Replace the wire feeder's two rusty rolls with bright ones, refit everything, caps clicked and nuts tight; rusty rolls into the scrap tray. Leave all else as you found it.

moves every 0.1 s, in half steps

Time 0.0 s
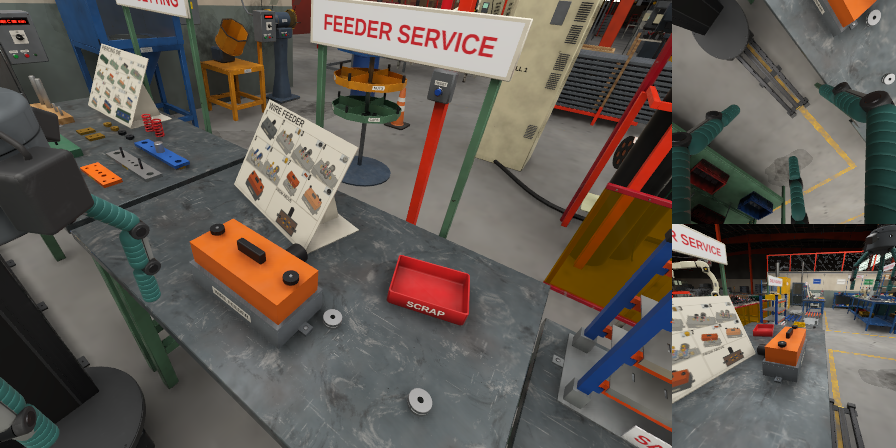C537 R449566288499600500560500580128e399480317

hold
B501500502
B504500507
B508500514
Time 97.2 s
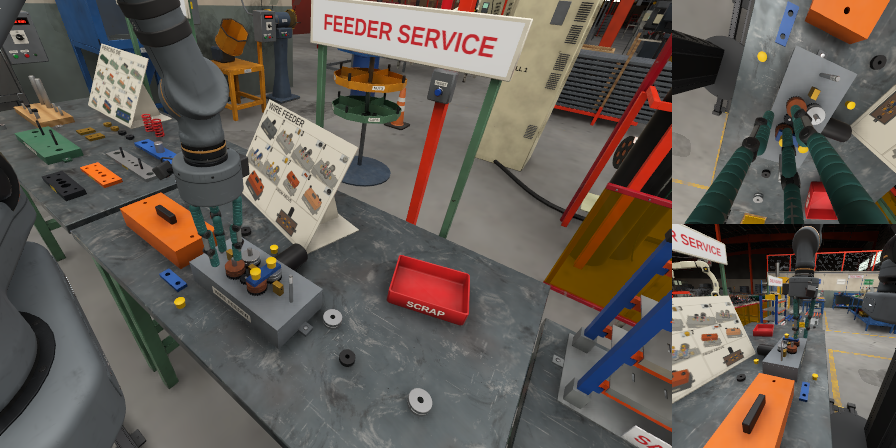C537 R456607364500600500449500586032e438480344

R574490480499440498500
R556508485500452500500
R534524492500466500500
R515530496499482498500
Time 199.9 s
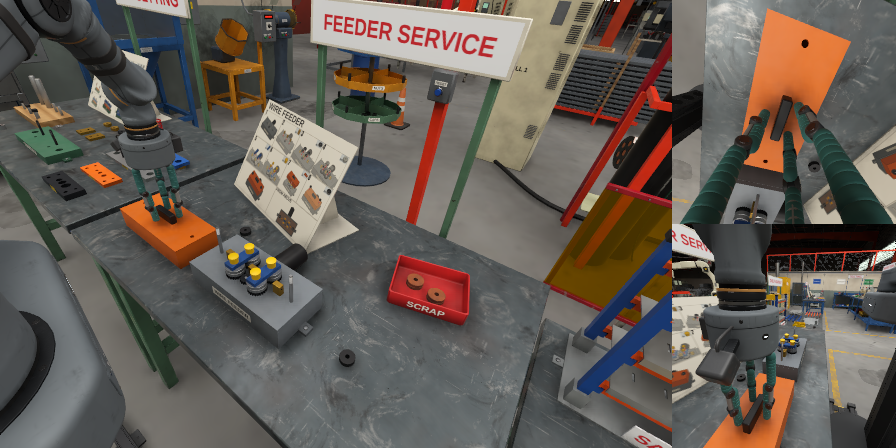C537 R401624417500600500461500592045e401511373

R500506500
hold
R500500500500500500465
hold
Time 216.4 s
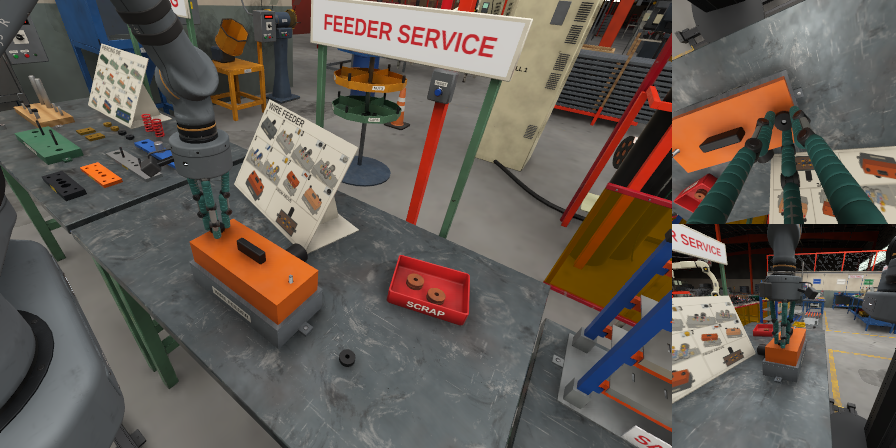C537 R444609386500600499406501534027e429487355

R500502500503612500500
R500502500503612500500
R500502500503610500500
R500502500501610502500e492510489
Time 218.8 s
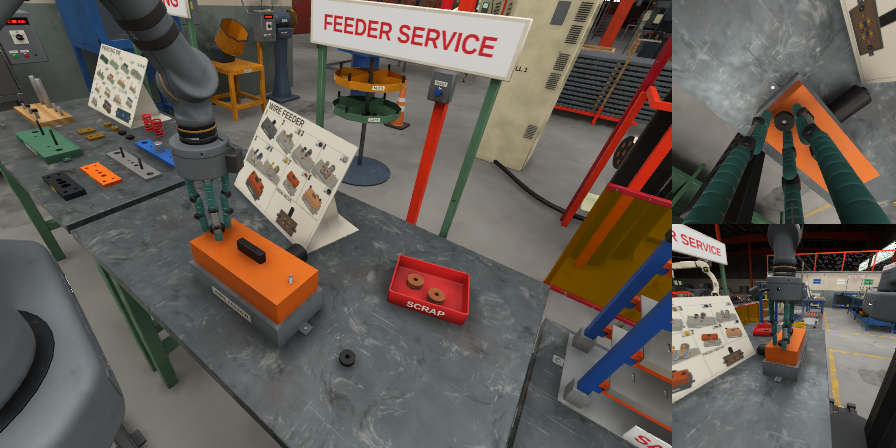C537 R444609386500600500552500586038e426489353

R500500500500382500500
R500500500500382500500e504496502
R500500500500382500500
R500500500500384500500
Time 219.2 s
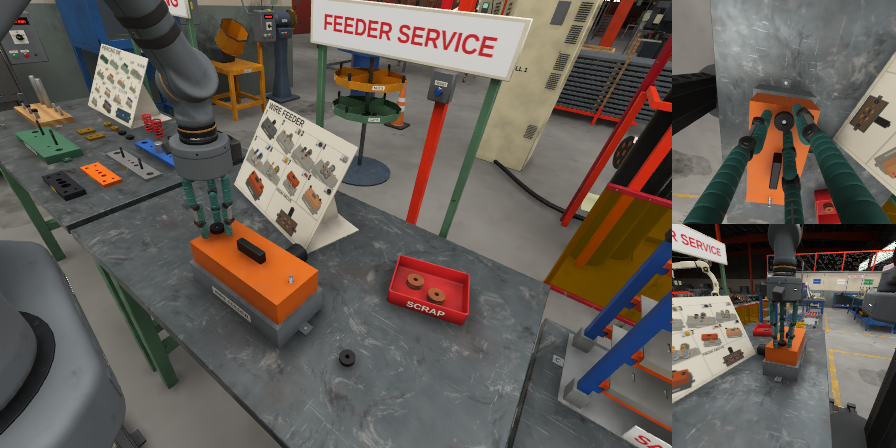C537 R444609386500600500465500594038e427488354

R501500502500384500500
R500500500500382500500
R500500500500382500500
R500500500500382500500e504496502
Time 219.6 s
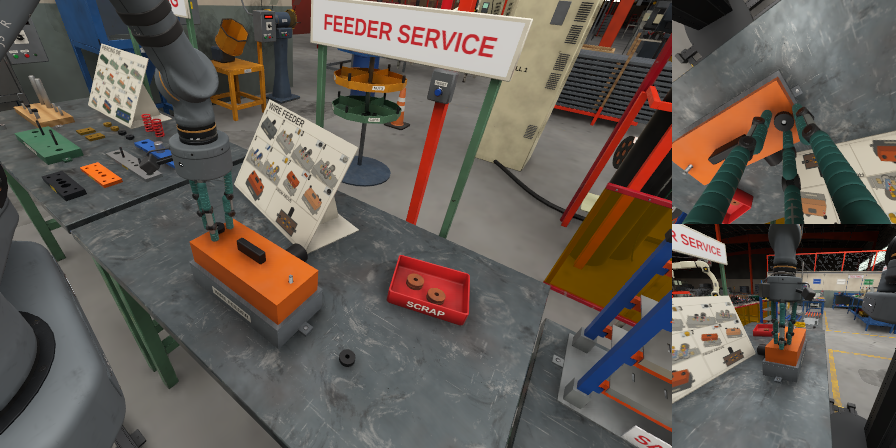C537 R444609386500600500405500531038e429486355

R500500500499382498500
R499500498499384498500
R500500500500382500500
R501500502500382500500
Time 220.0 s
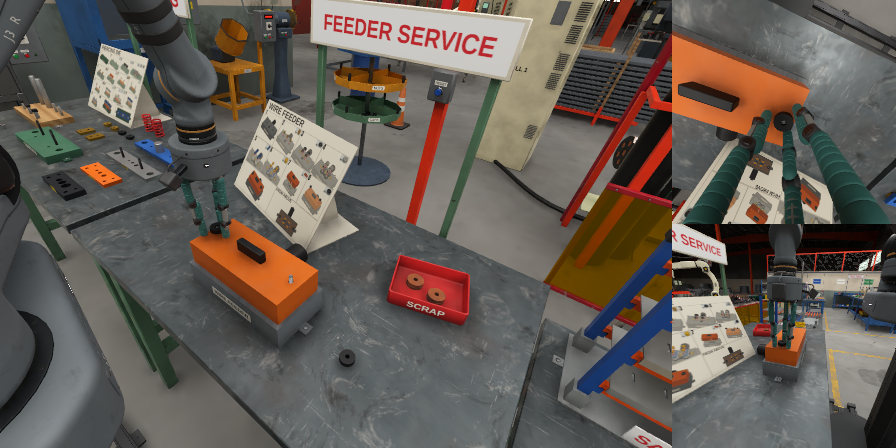C537 R444609386500600500416500445038e430485356

R500500500499382498500
R499502498499382498500
R500500500500384500500
R501500502498382501500e507498502
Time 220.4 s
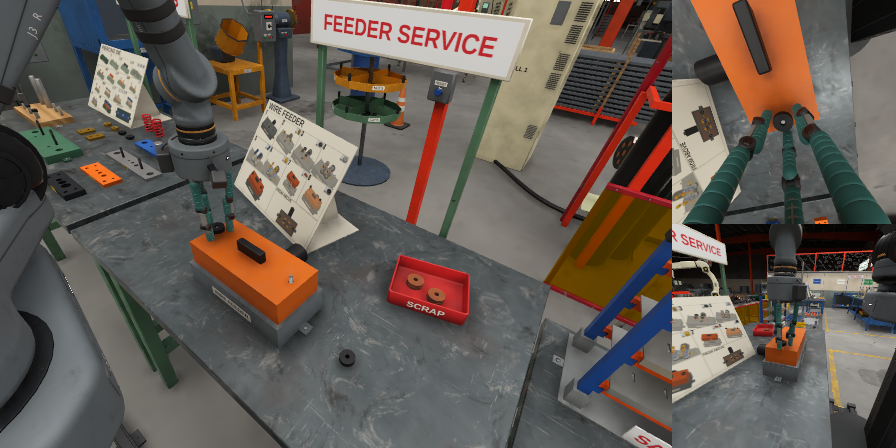C537 R444609386500600501490501400038e432484358

R500500500498398501481
R499500498500482500500
R500500500500570500500
R500500500500610500500
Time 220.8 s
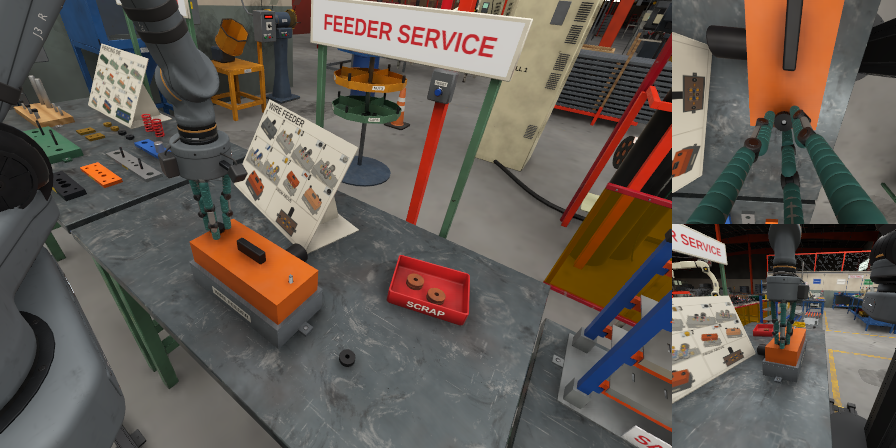C537 R444609386500600500517500401029e433484358

R500500500500620500500
R500500500501620502500
R500500500501618502500
R500500500500618500500
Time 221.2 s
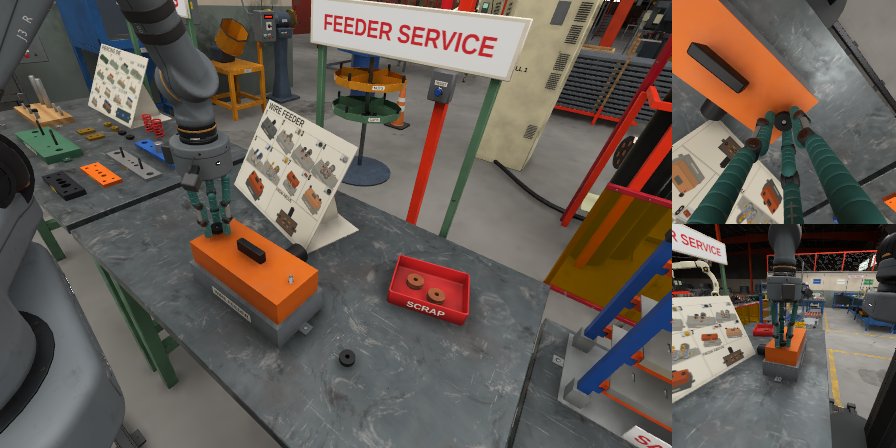C537 R444609386500600500426500433027e431485357

R500500500501618502500
R500500500501618502500e490506490
R500500500501618502500
R500500500501618502500
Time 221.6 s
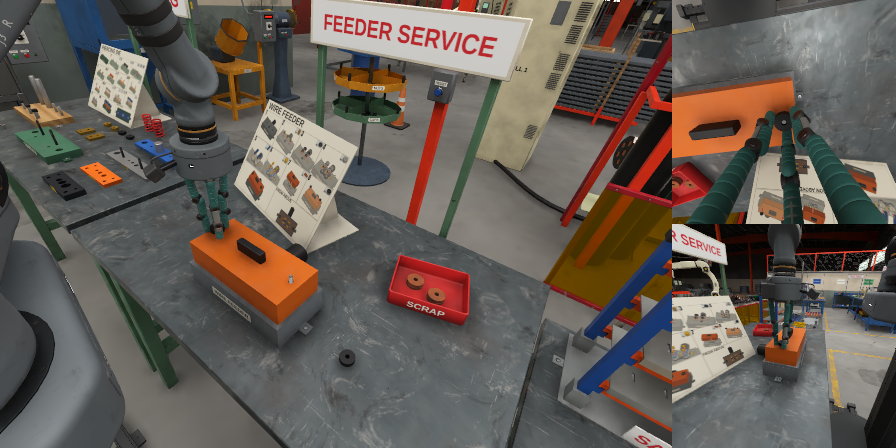C537 R444609386500600500401500516027e429487356

R500500500501618502500
R500500500501616502500
R500500500501618502500
R500500500503618500500
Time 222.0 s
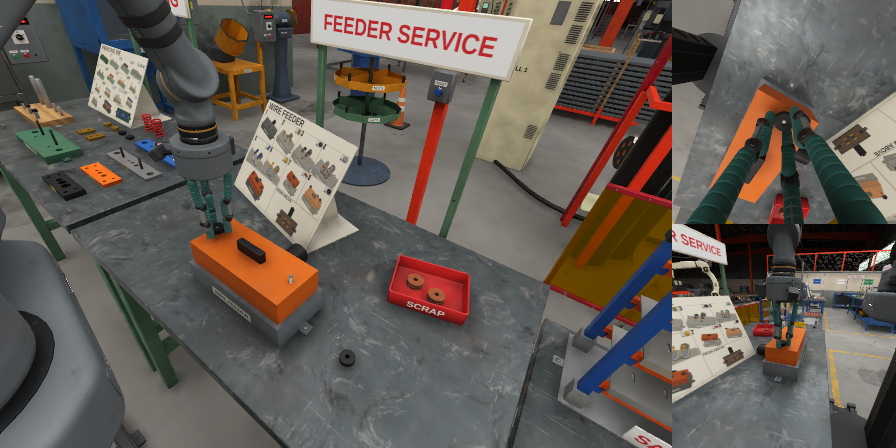C537 R444609386500600499451501587027e428488355

R500500500503618500500e490510490
R500500500501618502500
R500500500500616500500
R500500500500618500500
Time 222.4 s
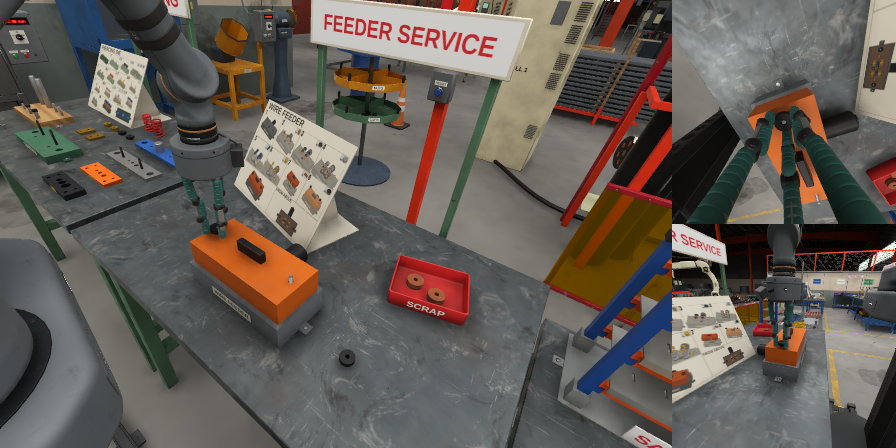C537 R444609386500600499537501593027e426489354

R500500500503618500500
R500500500501618502500
R500500500500618500500
R500500500500618500500
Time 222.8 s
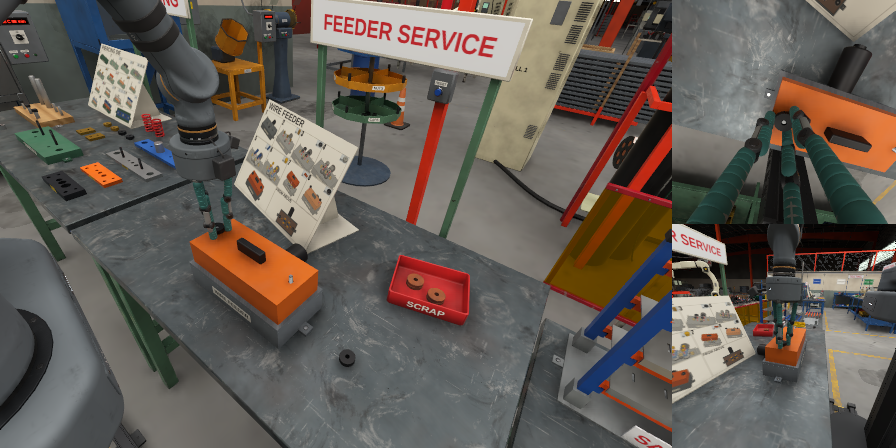C537 R444609386500600500596500529027e425490353

R500500500501610502500e494510489
R500500500500568500500
R500500500502522499500
hold
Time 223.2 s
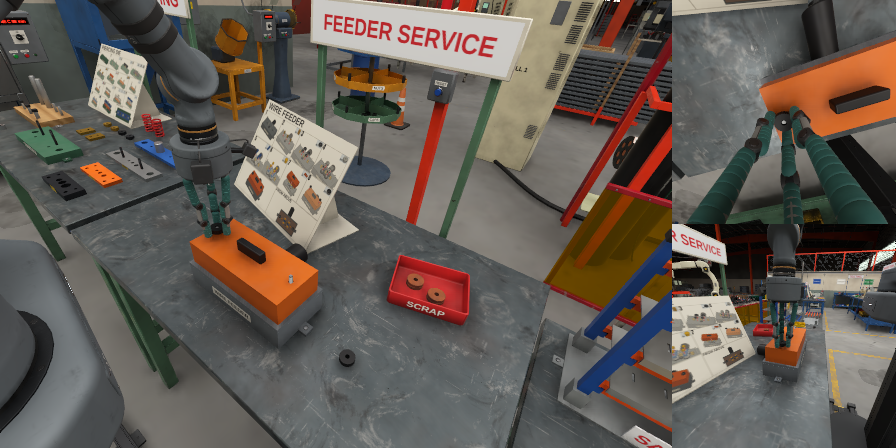C537 R444609386500600500597500477027e425492351

R500500500500500500500
hold
hold
R500500500500450500510
R500500500500400500500
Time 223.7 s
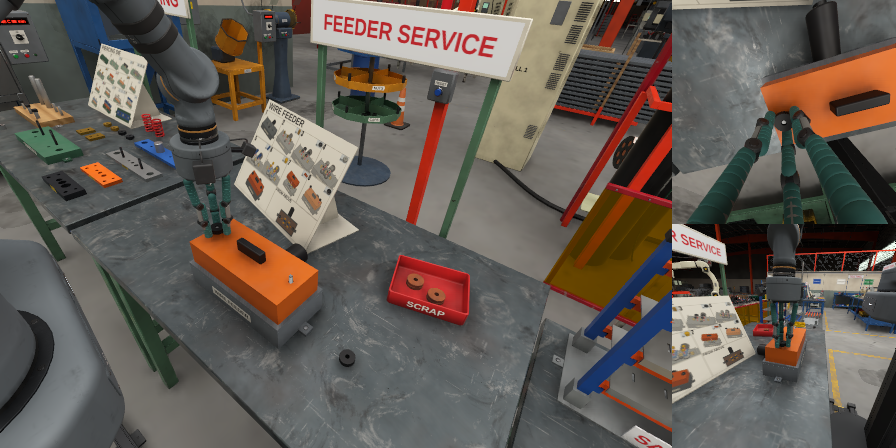C537 R444609386500600500600500491028e425491352

R500500500500384500500
R500500500500382500500
R500500500502382499500
R500500500500382500500
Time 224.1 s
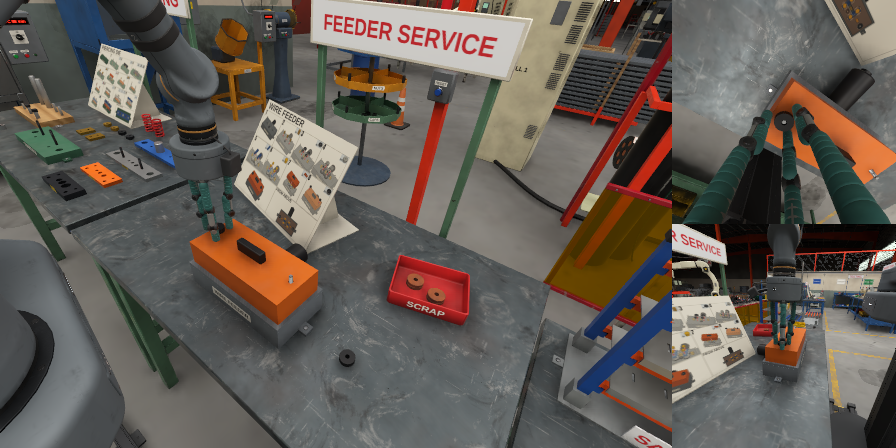C537 R444609386500600500569500572038e426490353

R500500500500382500500
R500500500500382500500
R500500500500382500500e504496502
R500500500500384500500
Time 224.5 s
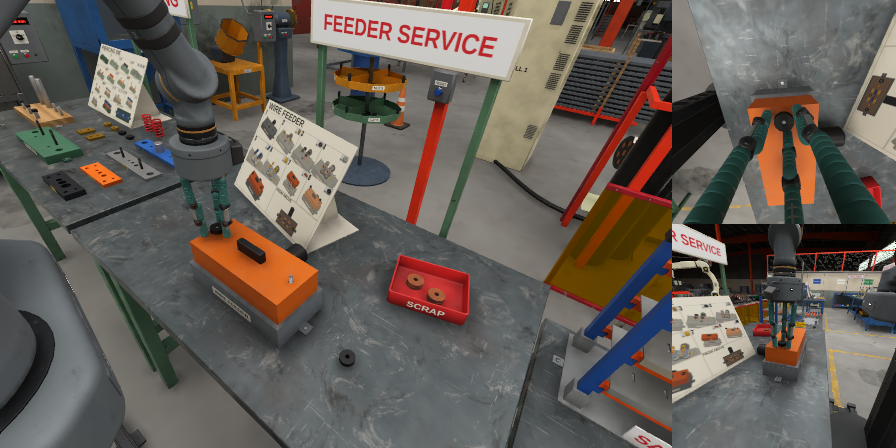C537 R444609386500600500487500599038e427488354

R500500500500384500500
R500500500500382500500
R502500499499382498500
R500500500499384498500
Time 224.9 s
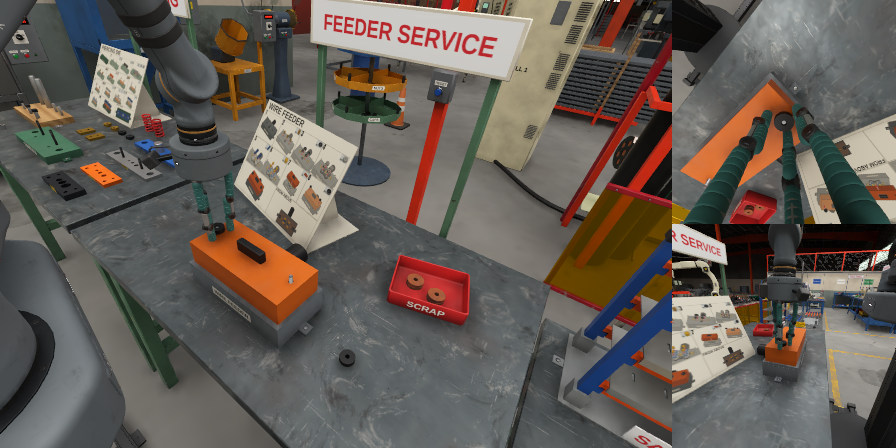C537 R444609386500600500414500551038e428487355

R500500500500384500500e504500502
R500500500498382501500
R499500498500382500500
R500500500500384500500
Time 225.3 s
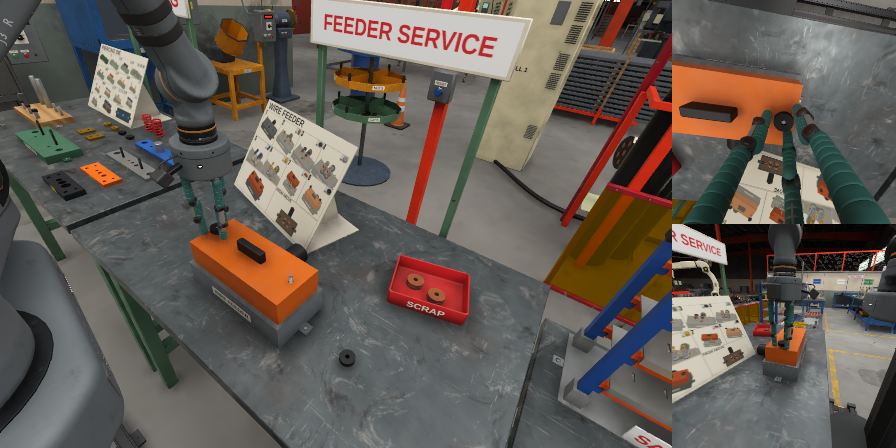C537 R443609386500600500406500465038e430486356

R501500502499382498500
R500500500499382498500
R500500500500382500500
R500502500500382500500
